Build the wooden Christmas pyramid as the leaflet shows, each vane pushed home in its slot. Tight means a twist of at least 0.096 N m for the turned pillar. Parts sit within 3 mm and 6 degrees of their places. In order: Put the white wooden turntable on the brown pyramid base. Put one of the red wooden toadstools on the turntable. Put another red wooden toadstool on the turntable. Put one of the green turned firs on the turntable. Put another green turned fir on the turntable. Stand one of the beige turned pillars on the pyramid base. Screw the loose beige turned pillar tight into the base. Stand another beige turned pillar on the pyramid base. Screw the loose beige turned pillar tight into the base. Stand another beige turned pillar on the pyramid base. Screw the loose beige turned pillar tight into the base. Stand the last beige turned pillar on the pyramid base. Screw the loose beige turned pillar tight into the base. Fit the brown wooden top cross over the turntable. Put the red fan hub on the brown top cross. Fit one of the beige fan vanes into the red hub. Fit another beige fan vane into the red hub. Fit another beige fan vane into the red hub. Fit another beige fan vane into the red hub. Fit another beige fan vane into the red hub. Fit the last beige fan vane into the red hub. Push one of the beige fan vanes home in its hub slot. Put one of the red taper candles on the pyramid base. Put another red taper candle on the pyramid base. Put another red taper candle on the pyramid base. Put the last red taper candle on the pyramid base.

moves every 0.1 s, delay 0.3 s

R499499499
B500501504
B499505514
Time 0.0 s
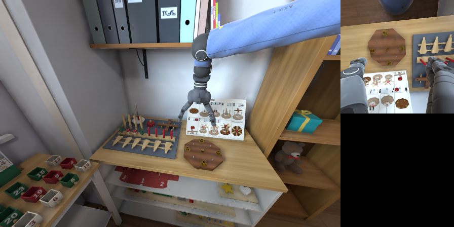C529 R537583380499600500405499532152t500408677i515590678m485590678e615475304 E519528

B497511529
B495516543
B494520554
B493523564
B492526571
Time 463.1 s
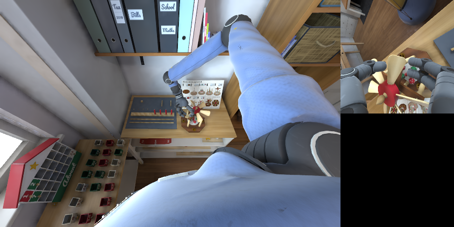C554 R538695384540582458438558553048t500464659i515534660m485535660e574547392 E477553

Rt500505500i500495500m500495500
Ri500495500m500495500
Rt500499499i500499499m500495500
Rm500495500
Ri500500499m500495500
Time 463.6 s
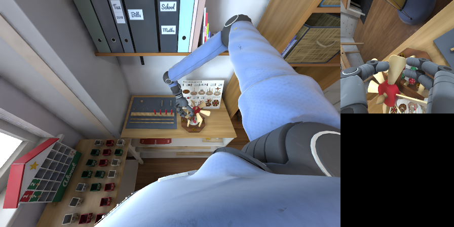C554 R538695384540582458438558553036t500470660i515529661m485527660e574547392 E477553

Rm500495500
Rt500502500i500499500m500500499
Rt500505499i500497499m500500499
Rt500506498i500496499m500499499
hold
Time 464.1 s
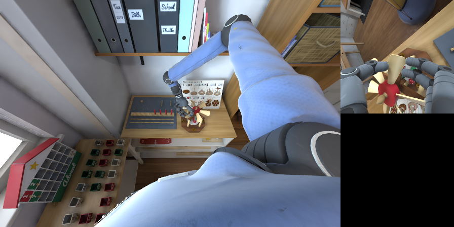C554 R538695384540582458438558553034t500468659i515528660m485521660e574547392 E477553

Rt500506498i500495499m500497499
Rm500496499
Ri500495498
hold
hold
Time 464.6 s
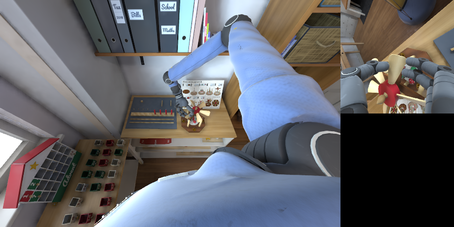C554 R538695384540582458438558553033t500470659i515529660m485522660e574547392 E477553

hold
R499498498
R498498497
R497499496
R496499495
R495499495
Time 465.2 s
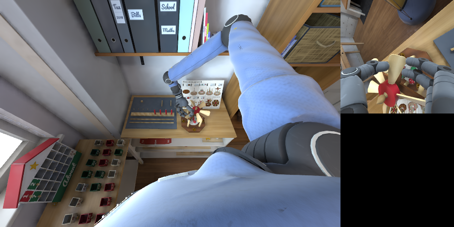C554 R538695384540582458438558553033t500470659i515528661m485522660e574547392 E477553

R494498495e492499501
R495498495e493499501
R495498495e496501501
R496499495e498504501
R495499495
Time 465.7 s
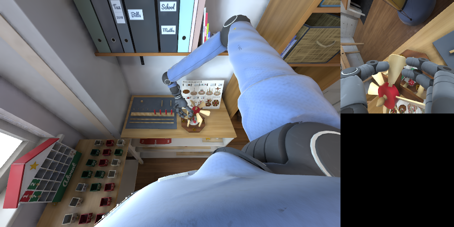C554 R536695382540581458438558553033t500470659i515528661m485522660e572547392 E477553

R495498495
R495499495
R495498495
R495498494
R495498495
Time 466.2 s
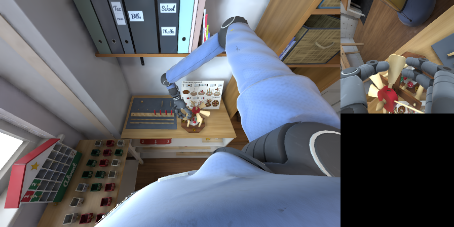C554 R534697381540581458438558553033t500470659i515528661m485522660e571548392 E477553

R496499496
R498499497
hold
hold
hold
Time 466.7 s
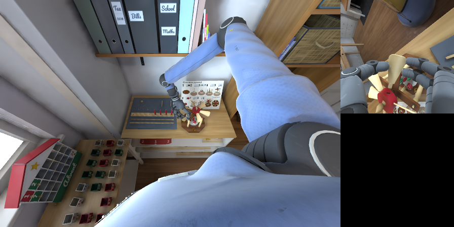C554 R531697379540582458438558553033t500470659i515528661m485522660e570549392 E477553

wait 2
R502497501498500501500
R506495504497500503500
R508494506496500504500
R508494506496500504500
R504495503
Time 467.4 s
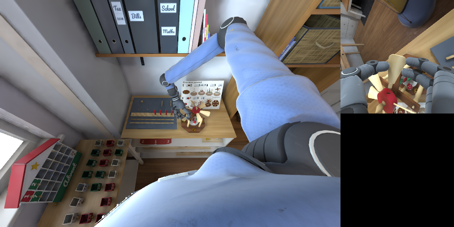C554 R532696379539581457437558551033t500470659i515528661m485522660e570549392 E477553

R501497500
hold
hold
hold
hold
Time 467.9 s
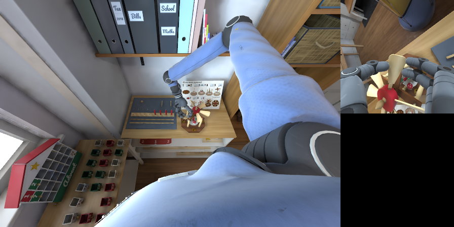C554 R534695381536581453434557549033t500470659i515528661m485522660e575548392 E477553

hold
R501499499
R501499500
R502499500
R501499500
R501499500
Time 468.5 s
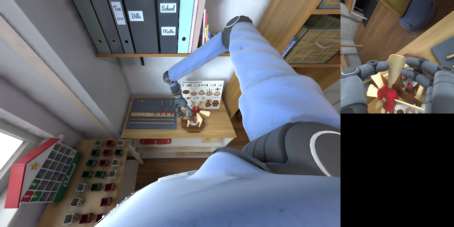C554 R535695382536581453434557549033t500470659i515528661m485522660e575548392 E477553

R501498500
R501498500
hold
R501499499
R501499500
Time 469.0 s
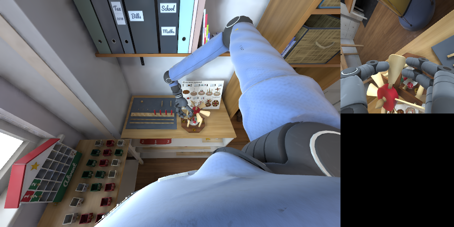C554 R536695382536581453434557549033t500470659i515528661m485522660e576548391 E477553

R501498500
R501498500
R502498500499500501500
R502498501
R502498501
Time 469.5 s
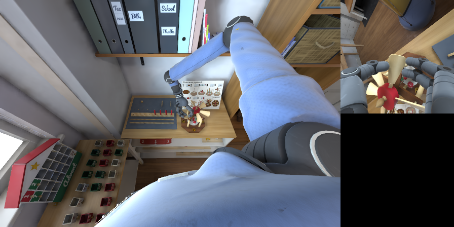C554 R536695383536581453434557549033t500470659i515528660m485522660e576548391 E477553

R502498500500500501500
R502498500
R502498501500501501500
R503498501500501501500
R503498500
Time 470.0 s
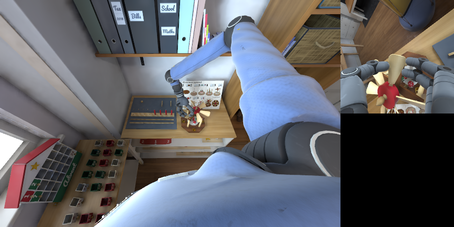C554 R538695384535581452433557548033t500470659i515528660m485522660e578548391 E477553

R503498500500500501500
R503498500
R502498500
R500498499
R499499498
